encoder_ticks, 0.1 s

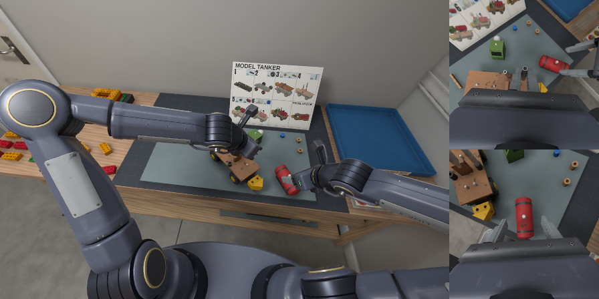R joints 74 33 85 135 99 -36 35, 401 -188 934, 48 27 -84, 48 -88 0, 72. L joints 16 38 62 116 99 -38 46, 452 -39 1006, 46 -46 -76, -71 -71 0, 11. Torso joints 494. Base. Camera 47 9 1501, 61 8 -79, 12 -99 0
2887,2427,3014,3586,3173,1638,2446,72,2231,2479,2749,3372,3179,1618,2574,11,494,0,0,2048

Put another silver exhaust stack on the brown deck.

2885,2428,3011,3586,3171,1638,2448,72,2383,2402,2758,3491,3074,1769,2633,0,494,0,0,2048
